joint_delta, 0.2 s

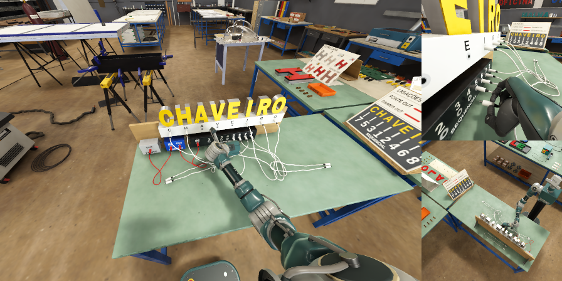R joints 26 12 -25 80 -34 -85 120, 650 -241 49, 59 -12 -80, 0 -99 15, 1, tips 17 35 106, 19 56 109, 7 45 63, -10 43 56, -22 42 51. Torso joints 763. Base. Head -11 46. Camera 133 -19 666, 68 -14 -72, -20 -98 0

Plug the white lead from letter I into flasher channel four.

R503498501494498499503499t500504498i500495497m500500502r500500501l500500501 B500500500 E500500
